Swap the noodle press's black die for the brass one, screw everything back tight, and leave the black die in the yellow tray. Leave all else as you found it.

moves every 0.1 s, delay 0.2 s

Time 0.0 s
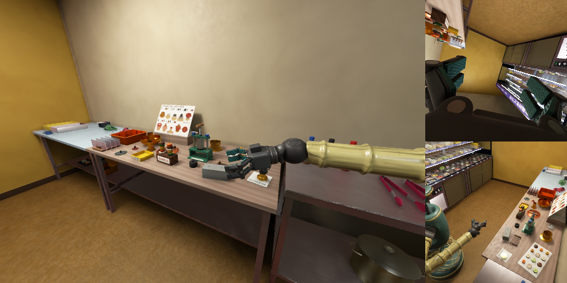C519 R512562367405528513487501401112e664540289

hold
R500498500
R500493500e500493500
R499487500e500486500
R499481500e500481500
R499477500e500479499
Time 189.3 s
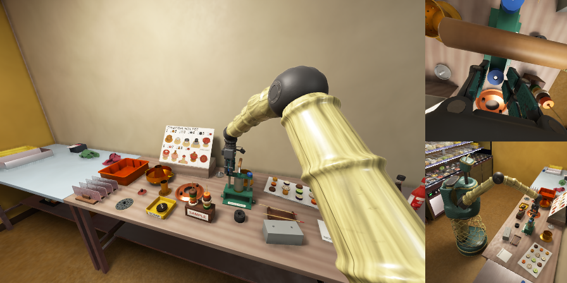C519 R524612441500600500473500404038e548501335

R499500499499446500500e532510506
R499500499499447499500
R501501500500446500500e530512506
R500500500500446500500
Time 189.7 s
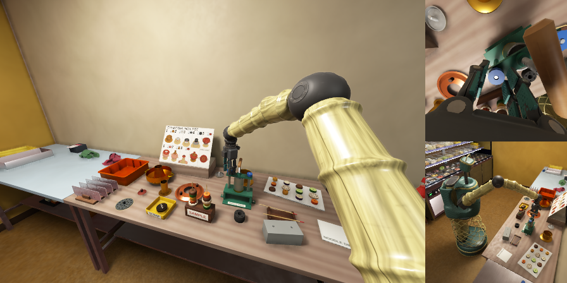C519 R524612440500600500562500421038e565505338

R500499500500446500500e527515507
R499500500499447500500
R500500500499447499500e523516506
R500500500500446499500
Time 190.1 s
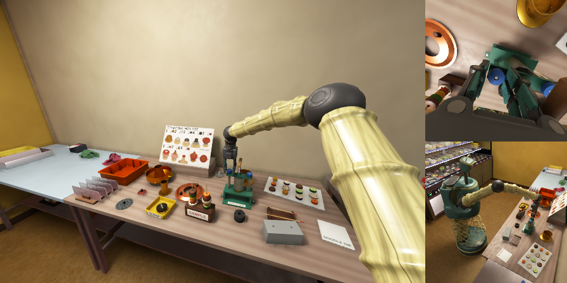C519 R524611441500600500600500492038e577511341

R499500500500446500500
R499500499499446500500e519517506
R500500499499446500500
R500500500499445500500
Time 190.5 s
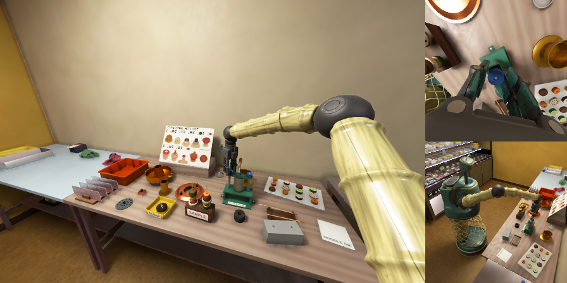C519 R524611441500600500580500561038e584516342

R499500500500446500500e515516505
R499499500500447500500
R500500499500447499500e513516504
R500500499500447500500
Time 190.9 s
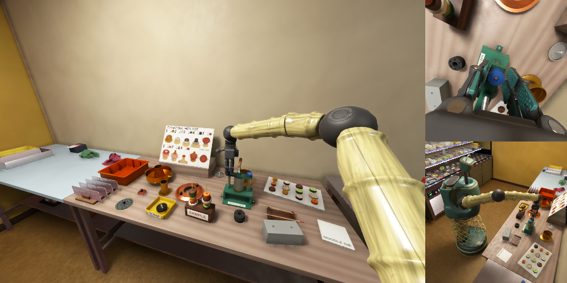C519 R524611441500600500508500600038e591523345

R500500500499448500500
R499499500499449500500e508514504
R499500499500448499500
R500500500500448500500e508513503
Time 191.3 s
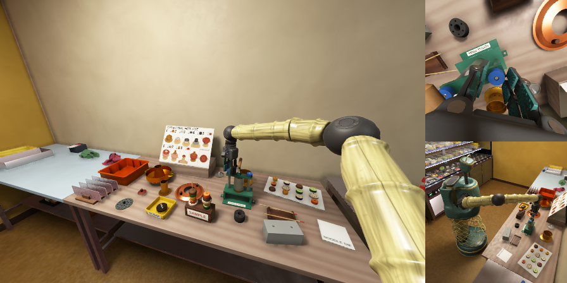C519 R524611441500600500426500568038e597531347

R499499500499449500500
R499500500499449499500e507514503
R499500500500449500500e511523506
R500501499500458500481e514531507
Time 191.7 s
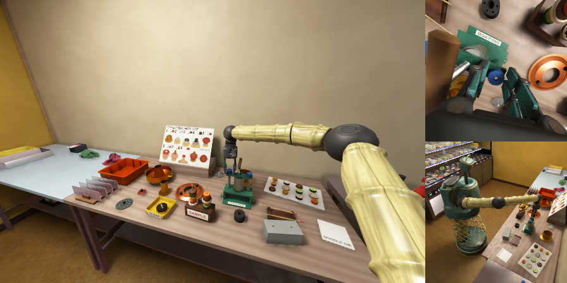C519 R524611441500600500400500505038e599535348

R501501500500479500500
R500500500
hold
R499499500500510500500
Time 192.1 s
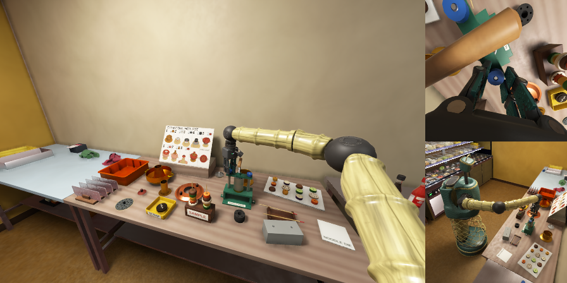C519 R524611440500600500414500449029e603545350

R499499500500531500500e497495499
R499500500500547500500
R499500500501551500500e497491498
R499500500501551500500
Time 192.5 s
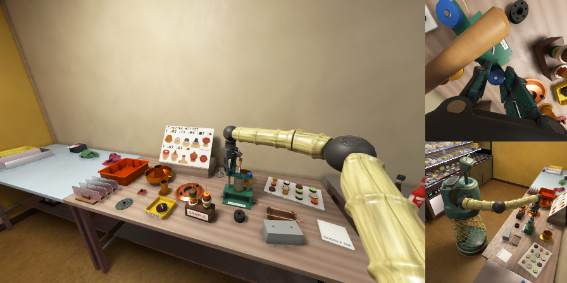C519 R524611441500600500405500469028e603544350

R499500500501552500500
R499500500501552500500e496489497
R500500500501552500500
R500500499501551500500e496488496
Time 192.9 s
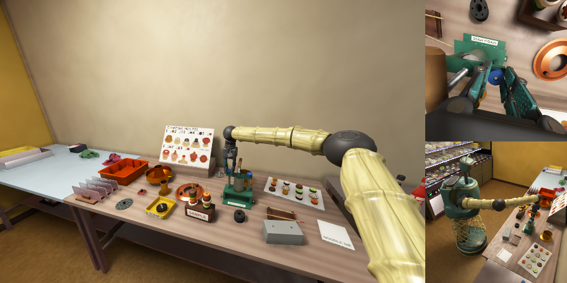C519 R524611441500600500411500546028e600539349

R500500499502552500500
R500500499502552500500e495488496
R500500499502551500500
R499500499502551500500e493486496
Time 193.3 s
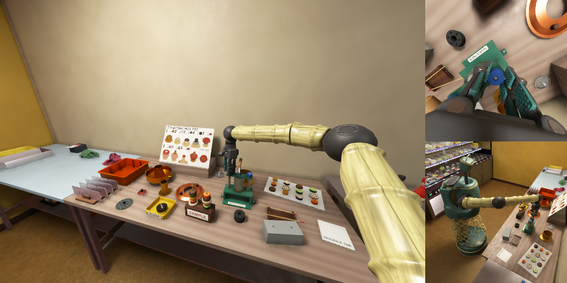C519 R524611441500600499471501596028e598534347

R499500499502552499500
R499500499502552499500e491484495
R499500499502552499500
R500500499501552499500e488483495
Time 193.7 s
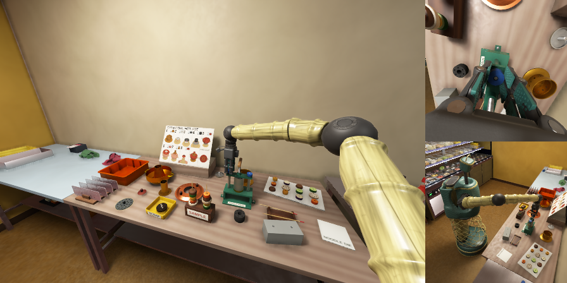C519 R524611441499600499547501588028e594528346

R499500499501553499500
R499500499501554499500e485483495
R499500499500555499500
R499500499500554499500e482484495
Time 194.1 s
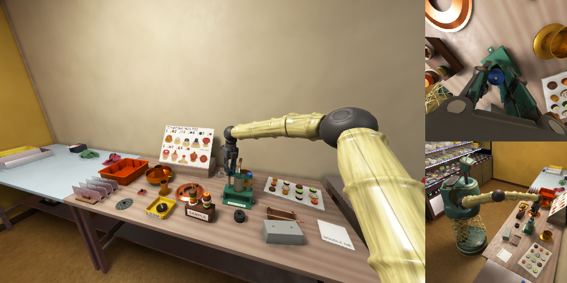C519 R524612441499600500596501527028e590521344

R499500499500554500500
R499500499500555500500
R499499499500556500500e477484494
R499499499500556500500
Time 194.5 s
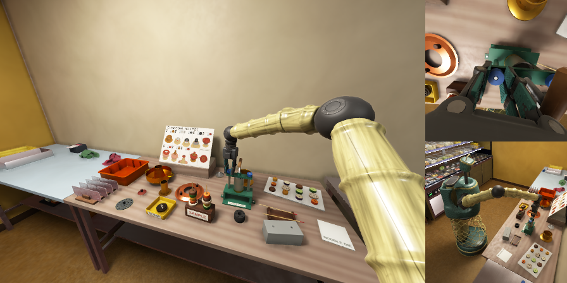C519 R524612441499600500584501446028e582515342

R499499499500556500500e475486494
R498499499501556500500
R499499499501557500500e471487494
R499499500501557500500
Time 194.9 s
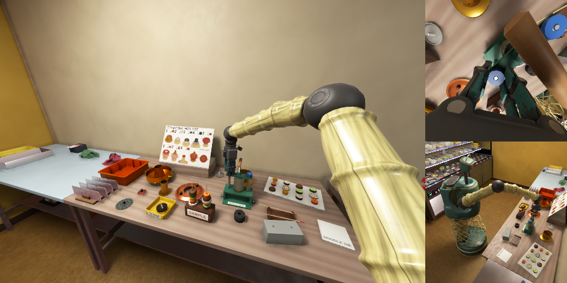C519 R524612441500600500514500401028e572508339

R499499500501556500500e469489494
R499499500501539500500
R499499500500516500500
hold
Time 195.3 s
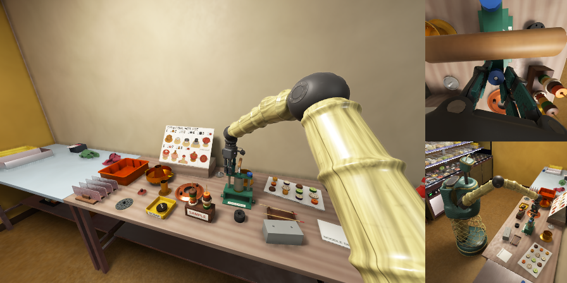C519 R524612441500600500428500431028e557502336

hold
R499499500500500499510
hold
hold
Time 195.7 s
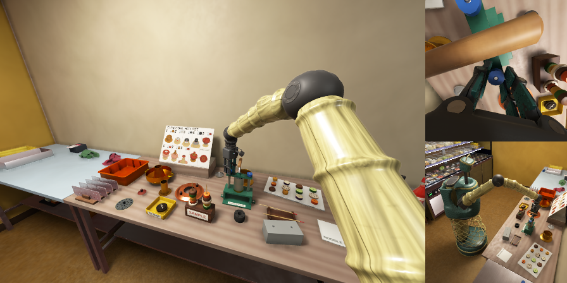C519 R524612441500600500423500436028e556502336

hold
R500500500500492500500
R500500500500471500500e519504503
R500500499500452500500
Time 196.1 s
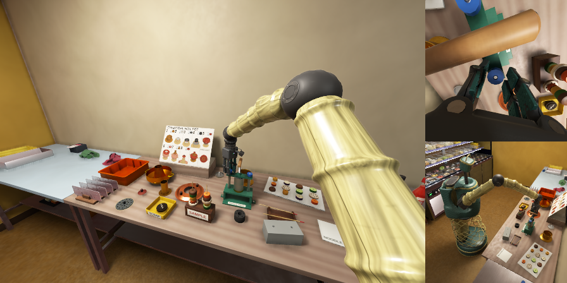C519 R524612441500600500423500437038e556502336

R501500499500445500500e532511506
R500501500499443500500
R500500500499443500500e529515507
R499500500500443500500
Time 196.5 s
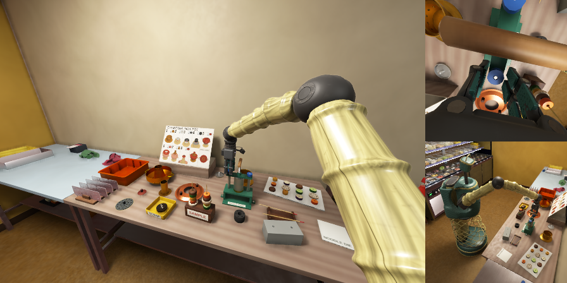C519 R524612441500600500486500401038e569506339

R500500499500443500500e526515506
R500500500499443500500
R500501500499445499500e522518507
R500500500500446499500
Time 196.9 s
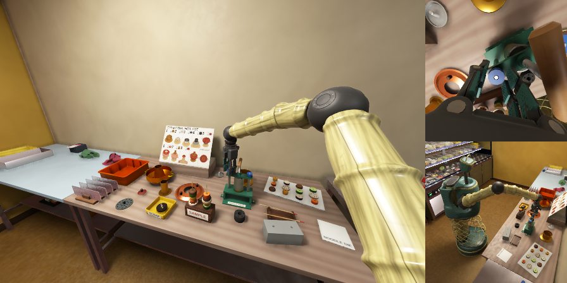C519 R524612441500600501558500419038e578511341

R499500499500446500500
R499499499499446500500e517517505
R500500500499447500500
R500501501499447500500e515517505
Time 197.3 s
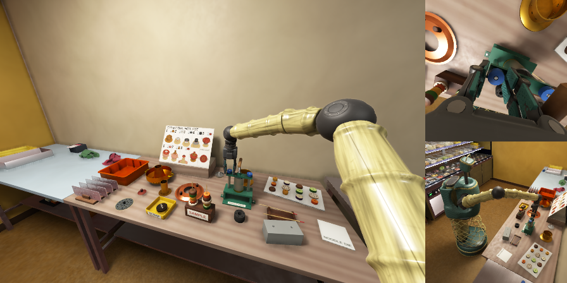C519 R524611440500600500600500501038e588520344

R500500500500447500500
R499500499500447499500e512515504
R499500499500449499500
R500500500499449500500
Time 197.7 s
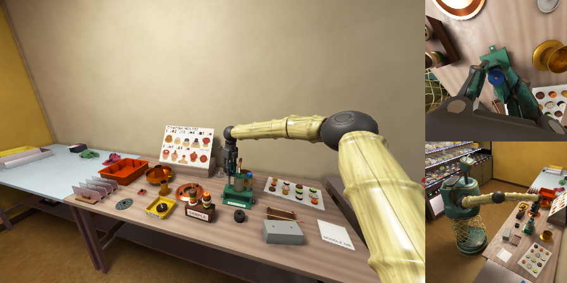C519 R524612441500600500574500567038e593526345

R500500500499449500500e508514504
R500500500500449500500
R499500500500448500500e509514503
R499500499500448500500
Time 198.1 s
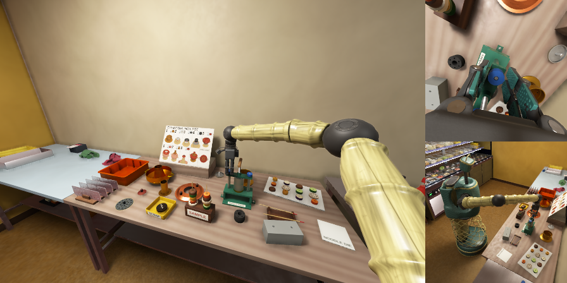C519 R524612441500600500495500600038e598533347

R500500500500448499500e507513503
R500499500500448499500
R499500499499449500500e505512503
R499500499499448500500
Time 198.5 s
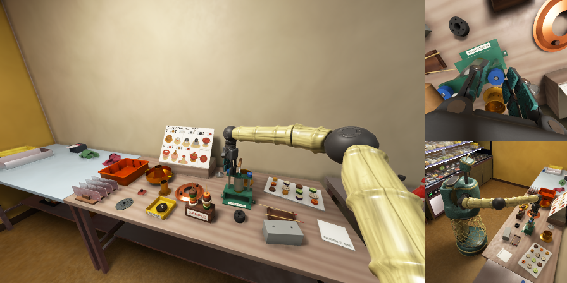C519 R524612441500600500432500573038e601537348

R500500500500449500500e504511503
R499499500500449500500
R499500500499449499500e503511502
R500500500500461499481
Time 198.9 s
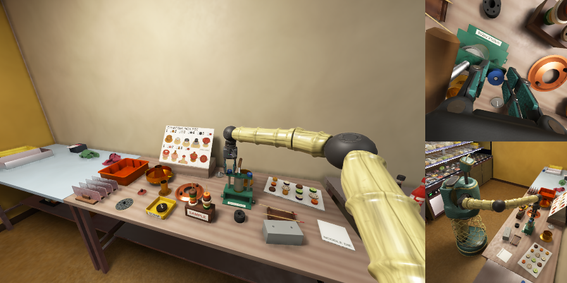C519 R524611441500600500400500493038e603543349

R500500500500482500500
hold
hold
R499499499500512500500
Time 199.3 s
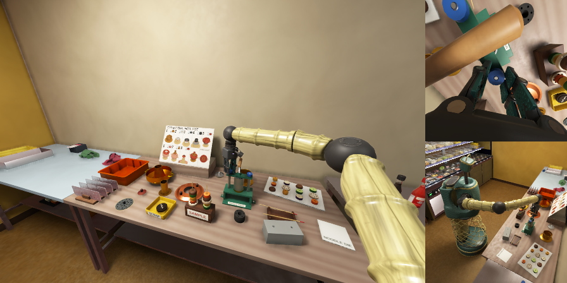C519 R524612441500600500414500449027e604545350

R499499499500533500500e498495499
R499499499500547500500
R499499499500551500500e496491498
R499499499501551500500
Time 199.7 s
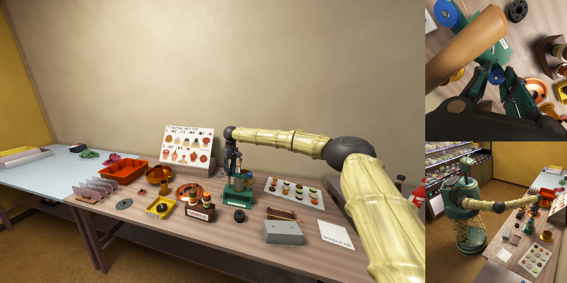C519 R524612441500600500402500480027e602543349

R499499499501552500500
R499499499501553500500e496489497
R499499499501552500500
R499499499501552500504e496488496
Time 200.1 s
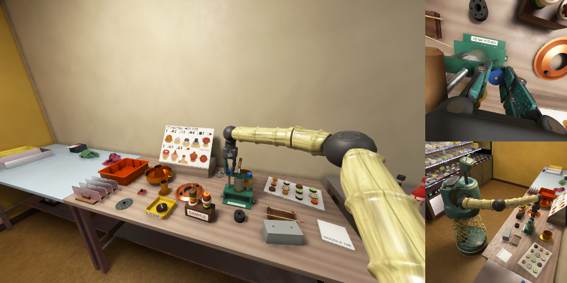C519 R524612441500600500412500547026e601539349

R499499499501552500500
R499499499502552500500e495487496
R499499499502552500500
R499499499501552500500e493486496
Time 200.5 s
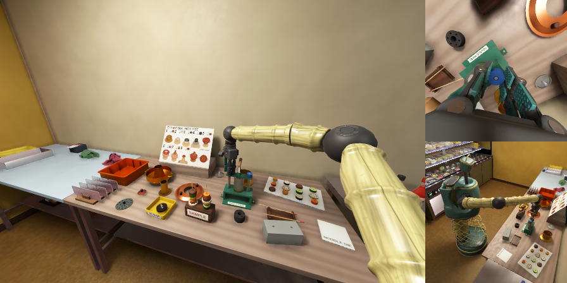C519 R524612441500600499482501598026e598533347

R499499499501552500500
R499499499501551500500e491485495
R499499499501552500500
R499499499501553500500e489484495
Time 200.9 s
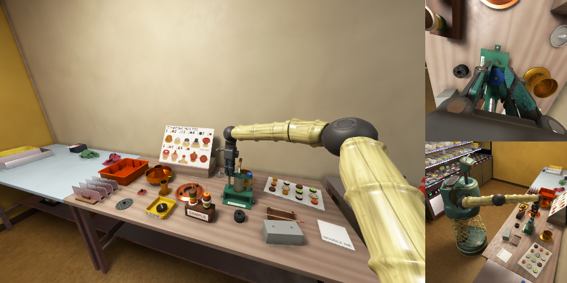C519 R524612441500600499549501587026e595529346

R499499499501554499500
R499499499501555499500e486484495
R499499499501555499500
R499499499501554499500
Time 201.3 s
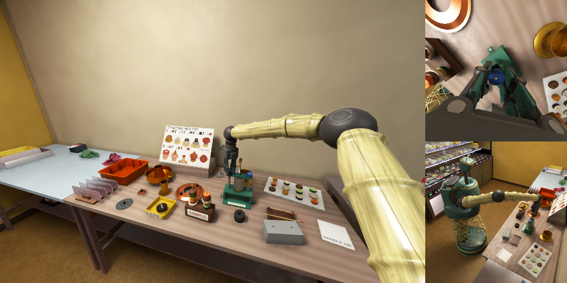C519 R524612441499600499597501525026e590522344

R499499499501554499500e481483494
R499499499501554499500
R499499499501556500500e478483494
R499499499501557500500
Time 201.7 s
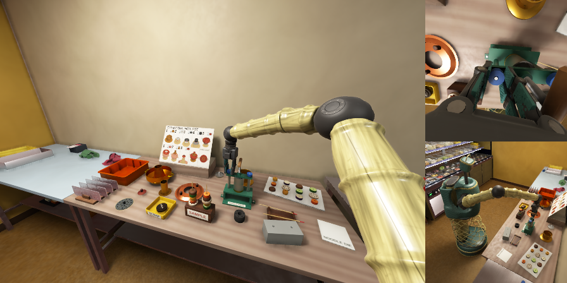C519 R524612441500600500577500436026e580513341

R499499499501557500500e474483493
R499499499501556500500
R499499499501557500500e472486493
R499499499501557500500
